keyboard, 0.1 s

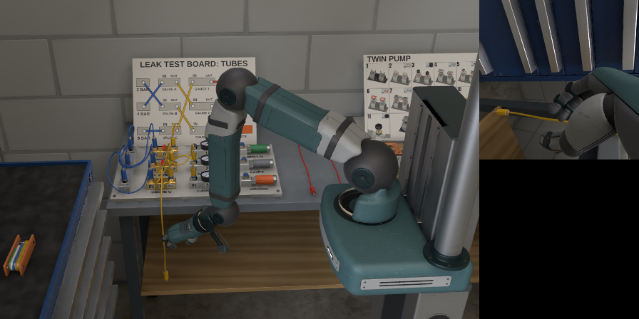R -164 1075 1315, -10 81 58, -99 0 -16, 26, tips 15 26 124, 24 67 125, 6 68 126. Base. Camera 1797, 0 52 86, 100 0 0

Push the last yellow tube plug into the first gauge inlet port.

> f18
